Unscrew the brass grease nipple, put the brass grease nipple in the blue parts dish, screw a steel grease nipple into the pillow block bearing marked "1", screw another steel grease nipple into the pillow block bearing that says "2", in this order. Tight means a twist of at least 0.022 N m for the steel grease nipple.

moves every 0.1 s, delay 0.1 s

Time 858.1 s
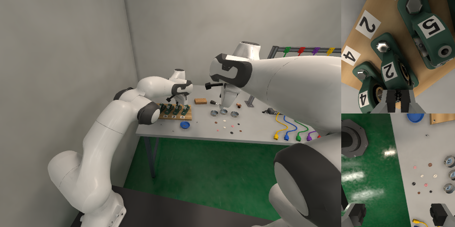C539 R567598396490599511527492596080e564537271 L515658475500600500453500588006e461586369

L499499500500550500500
L499499501500549500500
L499499501500549500500
L499499501500549500500
L499499501500549500500
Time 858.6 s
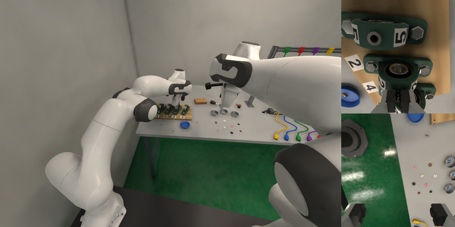C539 R567598396490599511527492596080e564537271 L515658475500600500546500589006e458586371

L499499501500549500500
L499499501500550499500
L499499501500550499500
L499499501500546500500
L500499501500538500500
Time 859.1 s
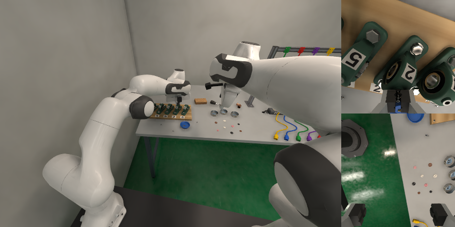C539 R567598396490599511527492596080e564537271 L515658475500600500599500512006e455586373

L500499501500526500500
L500499501500512500500
hold
hold
L500498501500505500500
